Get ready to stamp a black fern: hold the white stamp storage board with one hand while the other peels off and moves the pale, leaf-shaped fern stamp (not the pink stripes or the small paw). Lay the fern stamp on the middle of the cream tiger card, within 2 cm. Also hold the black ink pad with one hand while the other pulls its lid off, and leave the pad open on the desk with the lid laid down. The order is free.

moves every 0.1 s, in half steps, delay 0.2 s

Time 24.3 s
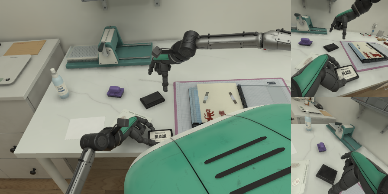C543 R496641424475596487454500589066t515491624i515601625m506543574r490541566l479539560e594581369 L489660374572569498497500400025t516479624i515423625m506455562r490457556l478458550e432642269

Rt500509492i500489487 Lt499522500i500482500m500500506r500501505l501501505
Rt500510486i501489485 Lt499522499i500480499m500500506
Rt501510485i501490489 Lt500510499i500492499m500500505r500500502l500500502
Rt501510489i501491495 Lt500502500i500499500
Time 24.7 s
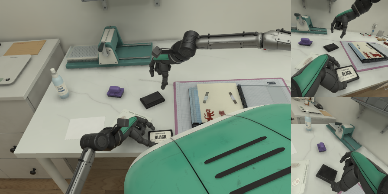C543 R496641424475596487454500589040t515508620i515582616m506543574r490541566l479539560e594581369 L489660374572569498497500400047t515495625i515410626m506456570r490459562l479461557e432642269

Rt500505495i500498499 Lt500499500r500500502
Rt500503498i501496499 Li500501500r500500502l501500501
Rt500505499 Lt500499500
Rt501505499i501493498m500500499l500500499 Lr500501501
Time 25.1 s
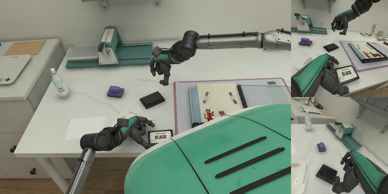C543 R496641424475596487454500589025t516518607i516573608m506543574r490541566l479539560e594581369 L489660374572569498497500400054t515500624i515406626m506456574r490459564l478461559e432642269

Rt501500500i500499500m500501500l501500500 Ll500500501
Rt501500500i500498500m500501500
Rt500508498i501493498m500500498r500500498l500501498
R492502493501496497500t500502500i500502501m500499500r500500501l500501500
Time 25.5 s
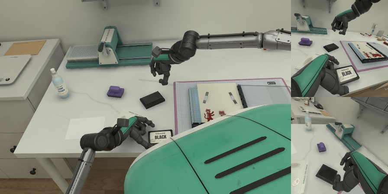C543 R496641424475596487454500589021t517521606i517569607m506544574r490541566l479539560e594581369 L489660374572569498497500400053t515500624i515407625m506456574r490460566l479461560e432642269

R482504485503492496500
R468506476504488495500l500500501
R460506470505486493500 L500496500
R453508465505482493500 L500486500
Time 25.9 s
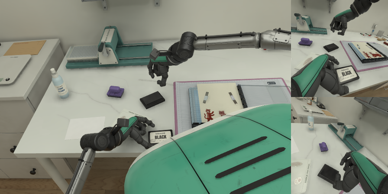C543 R493642421478597488450500586018t517524606i517571608m506543574r490541566l479540559e591580369 L489660374572569498497500400053t515500624i515407625m506456574r490460566l479461560e432642269

R449508462505480493500 L500474500
R449506462507480492500 L497464499
R448504460507480492500 L491460500498498501500
R450504459507480492500 L474454503495494503500
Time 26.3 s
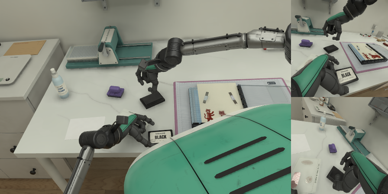C543 R483644414486598489439500579019t517523606i517571608m506543574r490541566l478539559e582577370 L489656374572569498497500400053t515500624i515407625m506456574r490460566l479461560e432640270

R450506459507480492500 L456448507491488505500
R448508460508480493500e455496502 L434454509488486507500
R448510460508480493500e459514509 L419466511488484507500
R451518461508480493500e464528513 L411480513487484505500
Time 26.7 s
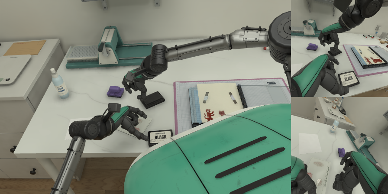C543 R471646405494600493426500568019t517523606i517571608m506543574r490541566l478539559e572574371 L478646375569572499506493400053t515500624i515407625m506456574r490460566l479461560e429633271

R454522464508480493500e467534514 L409492514486484503500
R462528469509482495500e470532512 L420508513486486503500
R469530478507484496500e473526508 L432520510489486504500
R482530485503490498500 L456528507492490502500
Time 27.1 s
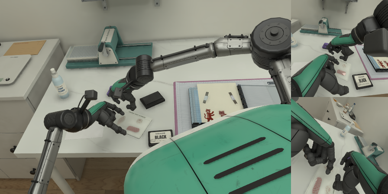C543 R463650399499600498419500558019t517523606i517571608m506543574r490541566l478539559e565581373 L462645378568574500516485402053t515500624i515407625m506456574r490460566l479461560e427627272

R493528492 L474530503
R498516497 L489520501
hold
L500502500
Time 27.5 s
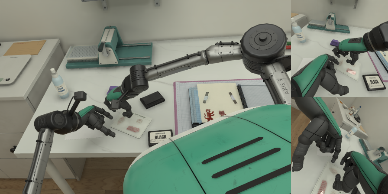C543 R460656397500600500416501554019t517523606i517571608m506543574r490541566l478539559e562583374 L455650379567574500520481404053t515500624i515407625m506456574r490460566l479461560e427628273

hold
hold
hold
hold
hold
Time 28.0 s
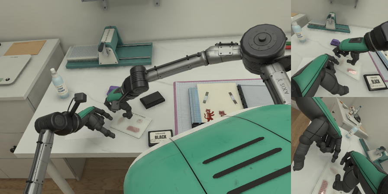C543 R460656397500600500416500554019t517523606i517571608m506543574r490541566l478539559e562583374 L455651379567574500520482404053t515500624i515407625m506456574r490460566l479461560e427628273

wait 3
R501508502 L500510500500498500500
R500520504 L500524500
R500530504501498502500 L500532500
R499530503 L500532500
R500526500 L502526499499500503500
R500522500 L501520497
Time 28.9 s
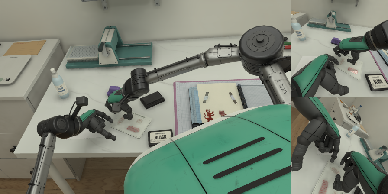C543 R460661398499600500416499554019t517523606i517571608m506543574r490541566l478539559e561585375 L455657380567574501521481404053t515500624i515407625m506456574r490460566l479461560e428631272

R500516500 L499512498500500500500
R500512500 L500510500
R500508500 L500506500
R502506499 L502504499
